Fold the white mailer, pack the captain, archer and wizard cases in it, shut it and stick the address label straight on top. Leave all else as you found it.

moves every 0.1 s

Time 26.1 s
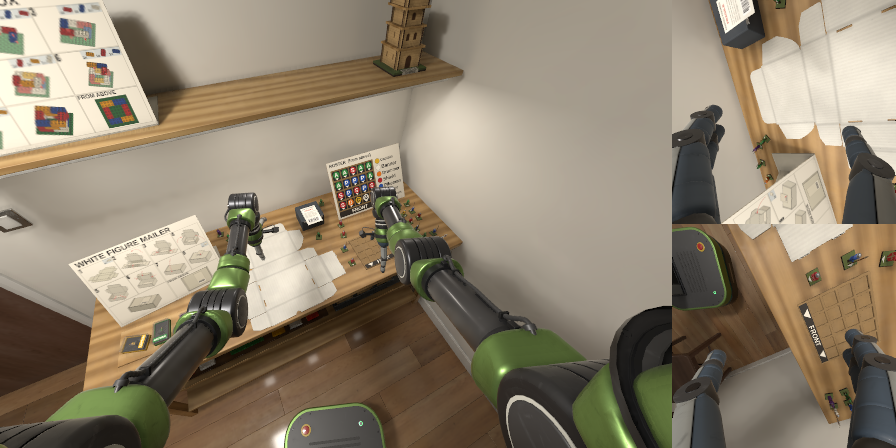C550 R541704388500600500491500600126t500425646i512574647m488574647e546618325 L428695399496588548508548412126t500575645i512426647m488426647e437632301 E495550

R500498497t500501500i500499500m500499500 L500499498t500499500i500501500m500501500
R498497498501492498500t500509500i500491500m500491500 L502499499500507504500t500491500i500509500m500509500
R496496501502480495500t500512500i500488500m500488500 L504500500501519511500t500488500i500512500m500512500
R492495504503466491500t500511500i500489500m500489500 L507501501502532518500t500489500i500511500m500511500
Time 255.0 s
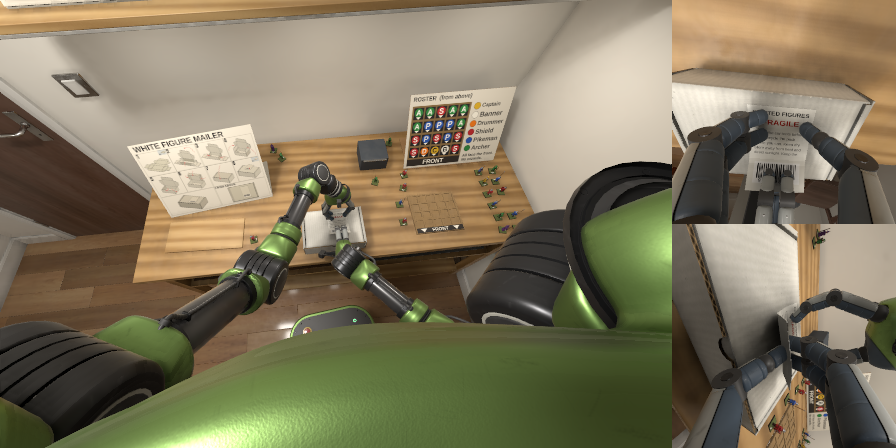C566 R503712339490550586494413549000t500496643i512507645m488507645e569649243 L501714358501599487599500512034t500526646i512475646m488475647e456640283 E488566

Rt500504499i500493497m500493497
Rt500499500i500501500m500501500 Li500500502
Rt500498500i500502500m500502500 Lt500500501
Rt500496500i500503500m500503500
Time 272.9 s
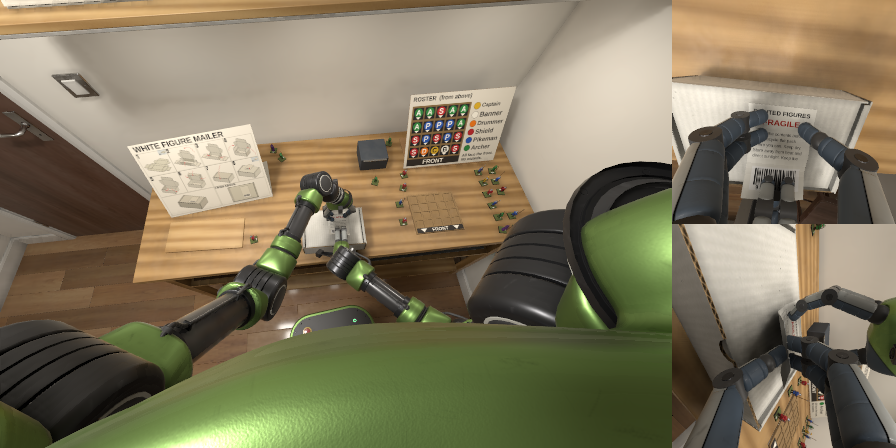C566 R503712339498550587499413550000t500496643i512508645m488508646e568650245 L501714357499600501600501509032t500524645i512475646m488475646e455644276 E488566

Rt500498500i500502500m500502500 Lt500506502
Rt500497500i500503500m500503500
Rt500496500i500504500m500504500 Lt500506502
Rt500484501i500512501m500511500
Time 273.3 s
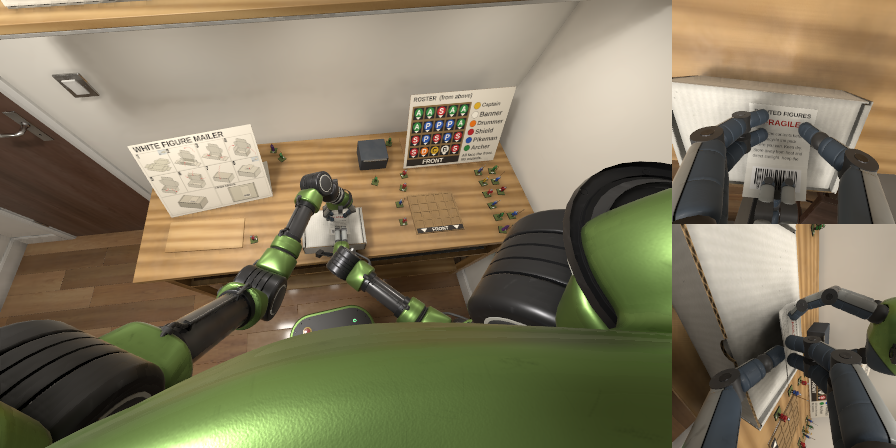C566 R503712339497550587499413550000t500493644i512511645m488511646e568650246 L501714357499600501600501509032t500525645i512475647m488475646e455644276 E488566

Rt500481501i500509501 Lt500507502
Rt500481501i500507501
Rt500483501
Rt500485502i500502500
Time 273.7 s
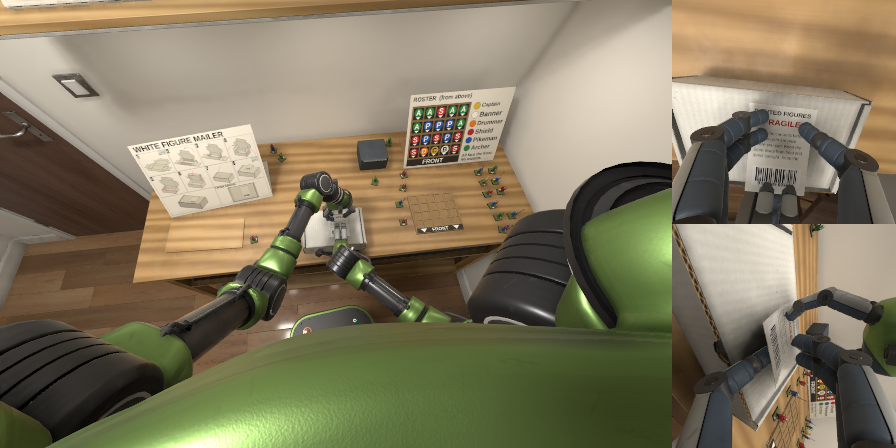C566 R502711339497550587498413550022t500481644i512519646m488520646e568650246 L501714357499600501600501509032t500525645i512475647m488475646e455644276 E488566

R500503498500500500500t500486502 Lt500508502
R500502498t500487502i500501500 Li500500501
R500500498t500487502
R500499497t500488502 Li500500501
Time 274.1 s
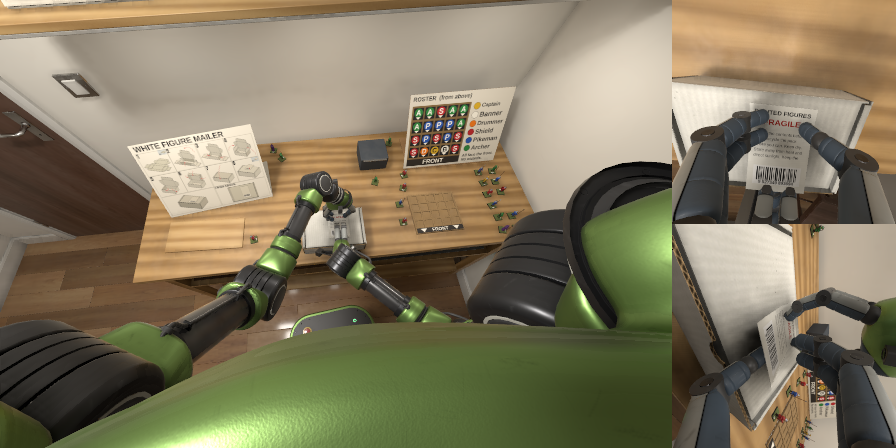C566 R502710339497550586498414550028t500475645i512521646m488521646e568650245 L501714357499600501600501509032t500525645i512476647m488475646e455644276 E488566

R501498493t500491502 Li500499500
R502497486 Lt500509502
R503497473500497500500t500496501 L499508499499500501500t500509503
R505498462500495500500t500499500
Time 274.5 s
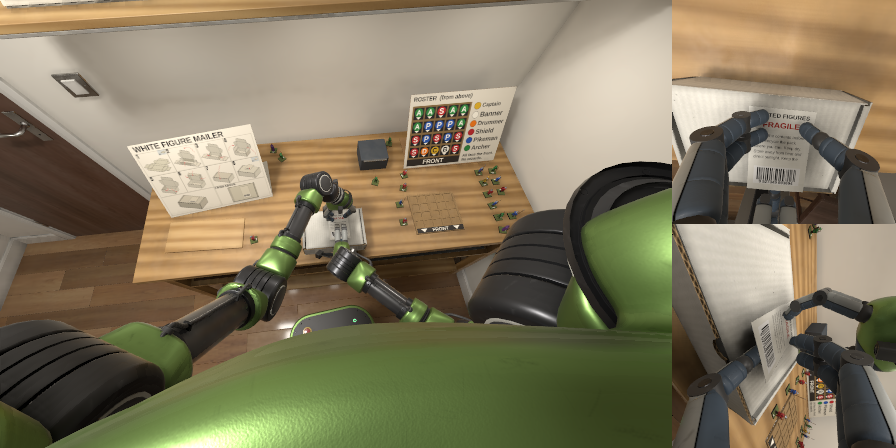C566 R503709336496549587498413549034t500469647i512521646m488521646e571649244 L502714357499600500600501509034t500526645i512475646m488475646e455644275 E488566

R505504461499495500500t500502499
R504511468t500504499
R503520474t500504499 Lt500505501
R502526475t500503500 Lt500504501
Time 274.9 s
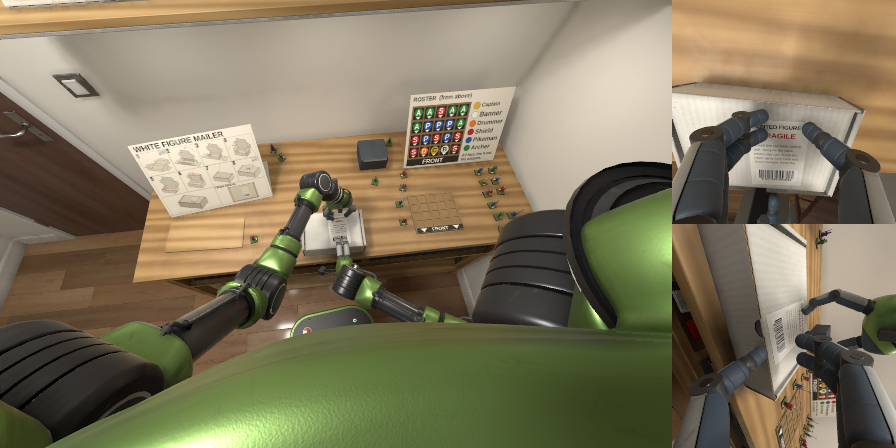C566 R504712324493550586496413550030t500473646i512521646m488521646e580646245 L501714358500600501600500509037t500529646i512475647m488475646e455644276 E488566

R502529480t500504499 Lt500503501
R501531486 L498508497
R501527495500500500500t500502500 L498503497t500502501
R500521501 L498498496t500502501
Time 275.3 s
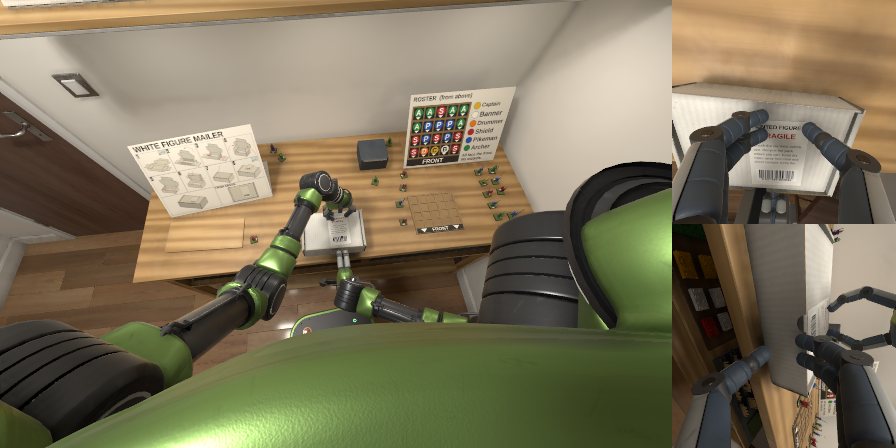C566 R504723318493550586496413550027t500477645i512521646m488521646e581647248 L501714358500600501600500509037t500529646i512475647m488475646e455644276 E488566

R500512502 L498495491t500501501
R499505501 L500494486t500499500
L501496483t500497499
L501501482t500496499
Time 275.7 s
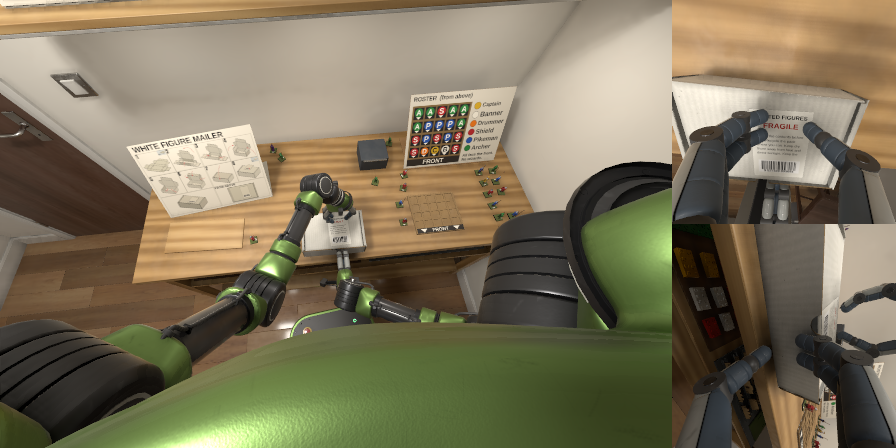C566 R504726318493550586496413550026t500477646i512521646m488521646e579647247 L501713353498600500600502509037t500529647i512475647m488475646e454646271 E488566

L500505488t500497499
L499509494
L500509499
L499508500
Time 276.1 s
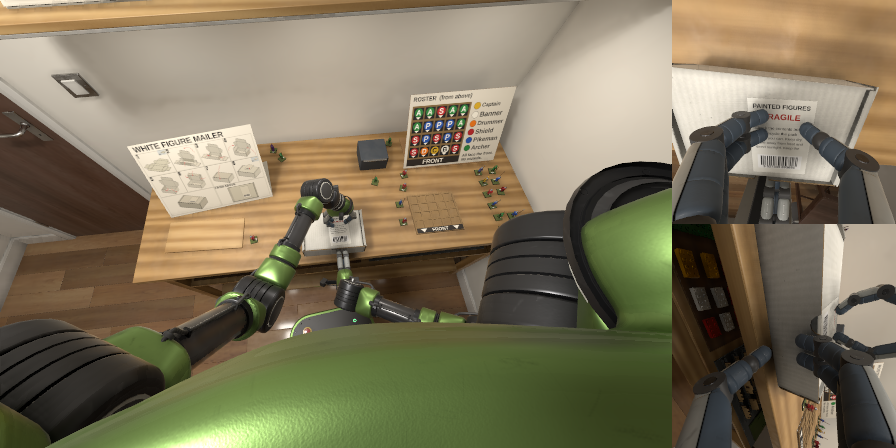C566 R504726319493550586496413550026t500477646i512521646m488521646e579647248 L502714351498600500600502509033t500526645i512475647m488475646e454646270 E488566

L498508499
L498508499
Li500501500
L498507499
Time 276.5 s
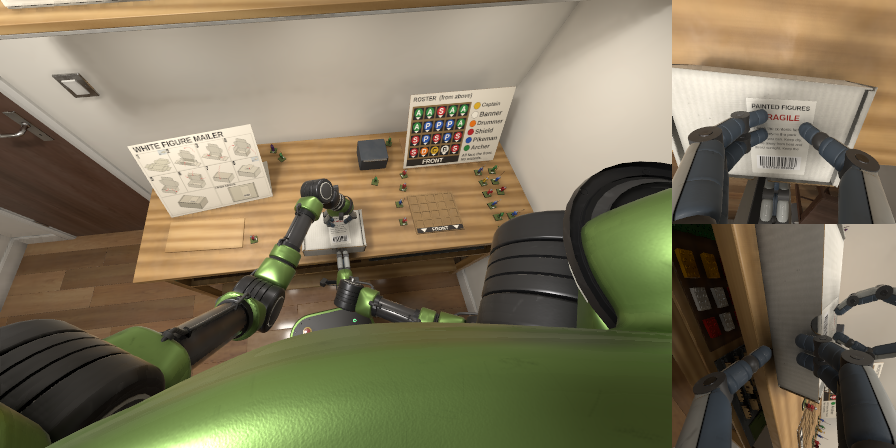C566 R504726319493550586496413550026t500477646i512521646m488521646e579647248 L502714351499600501600501509033t500525645i512474646m488475646e454646270 E488566

L498502499
L498497498t500502501
L499494493
L500493488t500501501
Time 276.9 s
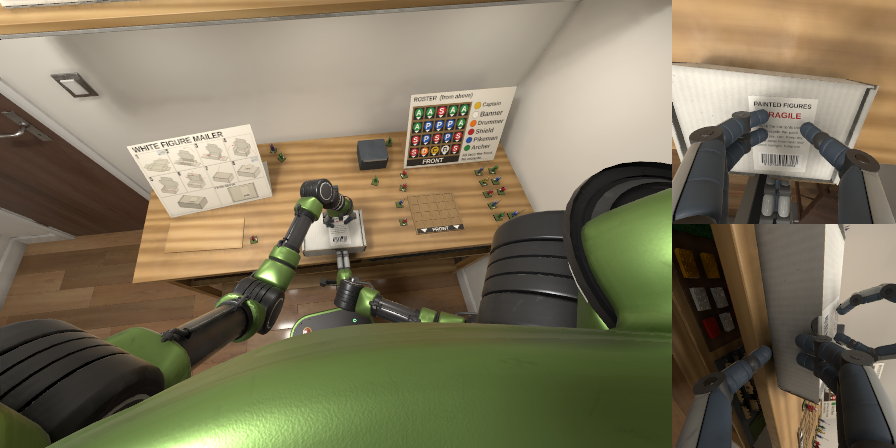C566 R504726319493550586496413550026t500477646i512521646m488521646e579647247 L502713349498600500600502509034t500527646i512475646m488475646e454647268 E488566

L501496484
L501501482t500499500
L501505488
L500508494
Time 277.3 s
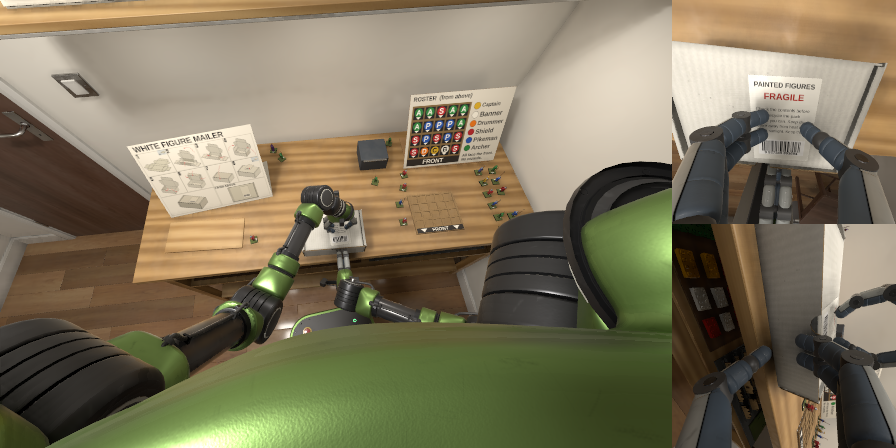C566 R504726319493550586496413550026t500477646i512521646m488521646e579647248 L502714345498600500600502509034t500527646i512475646m488475646e453648264 E488566

L499509499
L499508500
L498508499t500501500
hold
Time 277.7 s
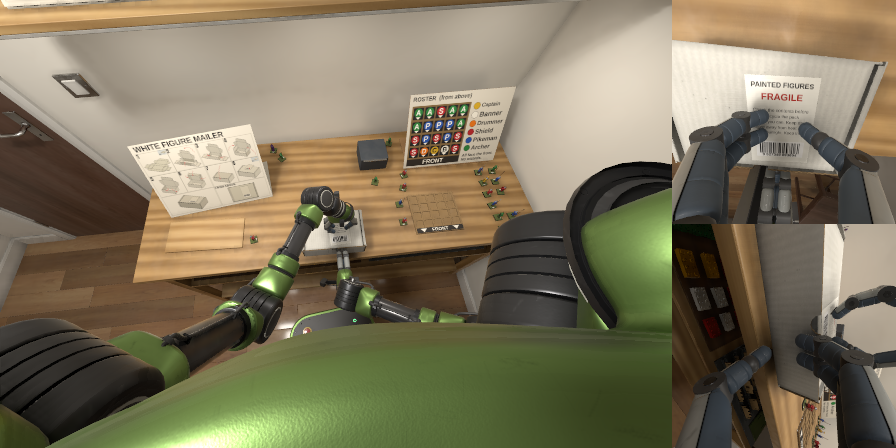C566 R504726319493550586496413550026t500477646i512521646m488521646e579647248 L502715345499600501600501509032t500525645i512475646m488475646e453648265 E488566

hold
L498506499t500502501
L498501499i500499501
L498496498
L499494493t500502502
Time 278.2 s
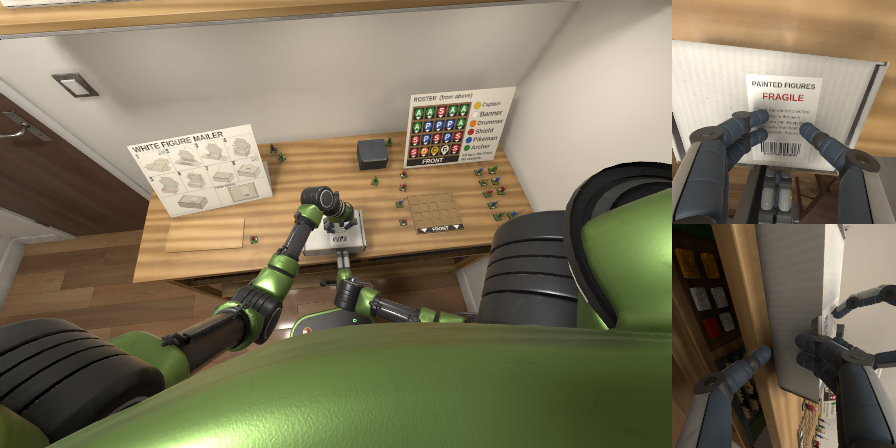C566 R504726319493550586496413550026t500477646i512521646m488521646e579647247 L502714345498600500600502509034t500526645i512475647m488475646e452648264 E488566

L500493488t500501501
L501497484t500499500
L501501483
L501505488
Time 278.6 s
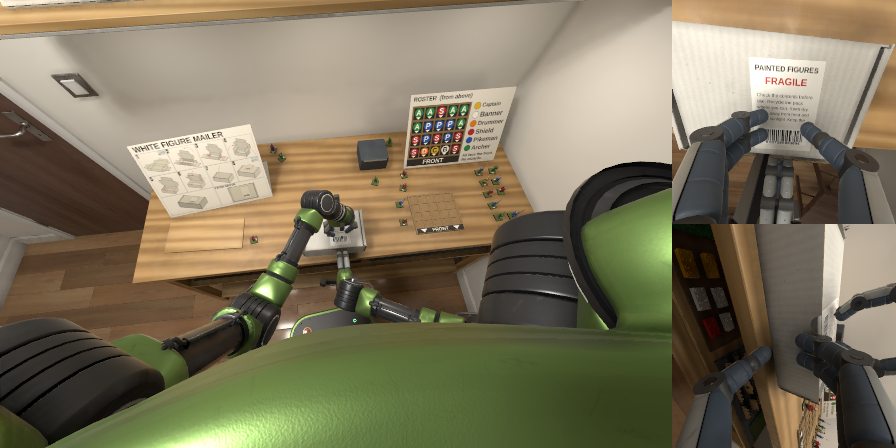C566 R504726319493550586496413550026t500477646i512521646m488521646e579647247 L502713340498600500600502509035t500527646i512475647m488475646e451650260 E488566

L500508494
L500509498
L500508499
L499508499
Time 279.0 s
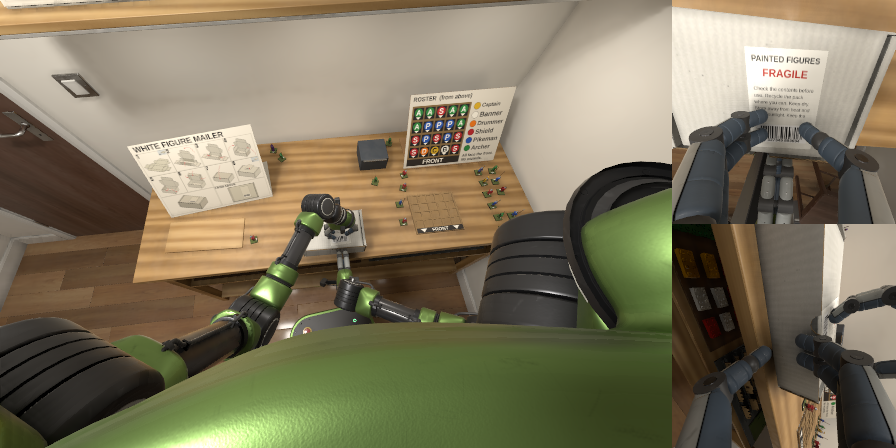C566 R504726319493550586496413550026t500477646i512521646m488521646e579647248 L503715339498600500600502509033t500525645i512474647m488475646e451650259 E488566

Li500501500
Lt500502501
Li500502500
R500500500
Lt500503501
Li500503500
hold
Lt500504502
Li500503500
hold
R500500501 Li500503500
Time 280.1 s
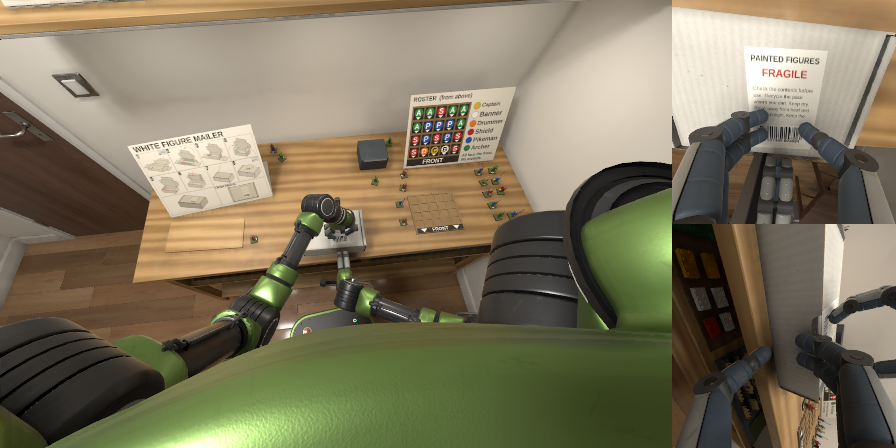C566 R504726319493550586496413550026t500477646i512521646m488521646e579647248 L503715339499600501600501509032t500525645i512475646m488475646e451650259 E488566

Lt500505502
hold
R500500501
Lt500506502
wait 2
R499500504 L498506499
R499500508 L498504499t500507502
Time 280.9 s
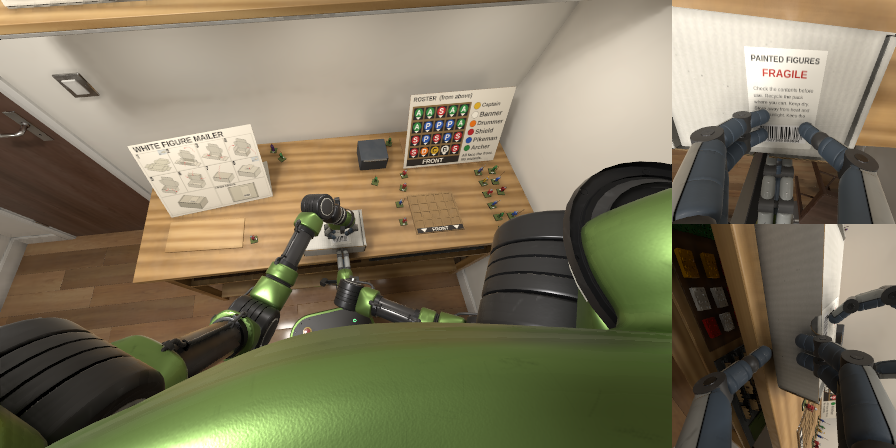C566 R504726320493550586496413550026t500477646i512521646m488521646e579647248 L503715339499600501600501509032t500525645i512476646m488475646e451650259 E488566

R499500509
R500500507 Li500499500
R499500505i500502501m500502501 L500505496i500498500
L500505494
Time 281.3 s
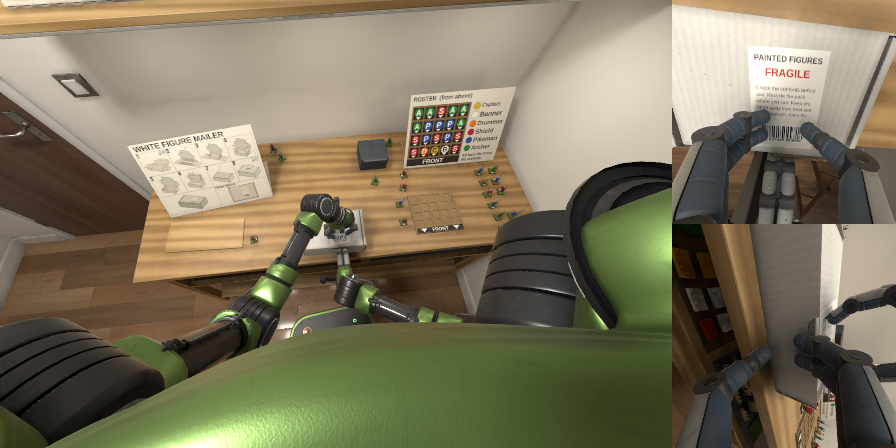C566 R504726322493550586496413550024t500477646i512519645m488518645e578648247 L503715340499600501600501509034t500527646i512476646m488475646e451650259 E488566

Rm500504502 L500505492
Ri500504502m500505502 L500505491t500504501
Ri500505502 Lt500503501
Rm500506502 L499505495
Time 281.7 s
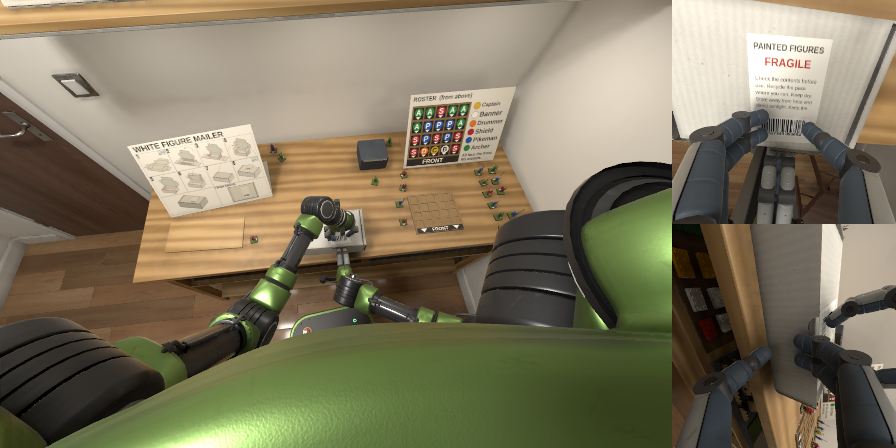C566 R504726322493550586496413549024t500477646i512519646m488518646e578648247 L503715338499600501600501509036t500529646i512475646m488475646e450650258 E488566

Ri500505502m500506502 Lt500502501
Ri500506502m500507502 L499505497t500501501
Rm500507503
Ri500506502m500507503 Lt500500501
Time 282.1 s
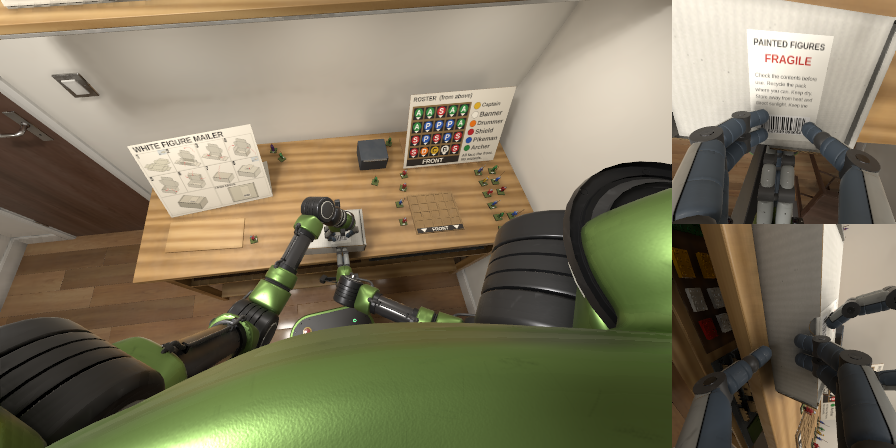C566 R504726322492550586496413550025t500477646i512520646m488519646e577648247 L503715337499600501600501509036t500528646i512475646m488475646e450651257 E488566

R500500502i500506502m500507503 Lt500499500
Rm500508502
hold
Ri500505501 Lt500499500
L498503498
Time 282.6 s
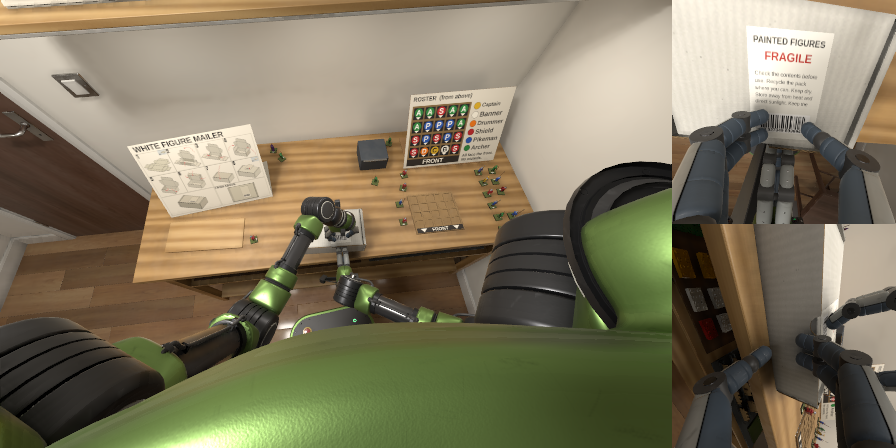C566 R504726322492550586496413550026t500477646i512521647m488520647e577648247 L503715337499600501600501509035t500528646i512475646m488475646e450651257 E488566

Rm500508501 L498500497t500498500
L498497499
L499494504
Ri500499500 L499493512
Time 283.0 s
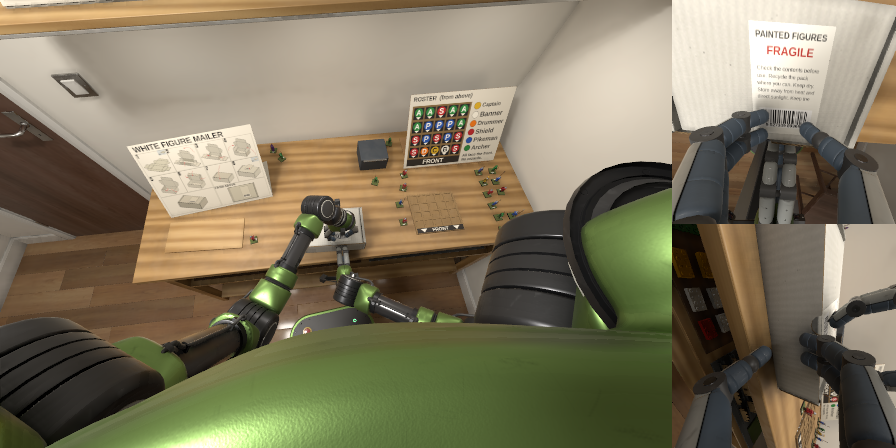C566 R504726322493550586496413550031t500477646i512525648m488526648e577648246 L503713337498600500600502509034t500526646i512475646m488475646e451650257 E488566

Ri500496499m500501501 L499495520500501500500
Rm500500501 L499499522500502500500
Rm500499500 L500503515
Rm500498499 L500506506
